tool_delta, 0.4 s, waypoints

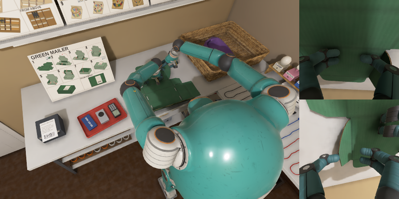R 136 894 878, -20 97 15, -92 -13 -37, 44, tips 0 -30 127, 12 31 131, -12 31 131. L 33 934 784, -6 97 25, -94 3 -35, 44, tips 0 32 127, 12 -28 127, -12 -30 130. Base. Camera 936, 1 83 56, 100 -2 0

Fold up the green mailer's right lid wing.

R503526502478501500494t500506502i500500500m500500500 L506500512501501500501t500499502i500497503m500500500 B500500500
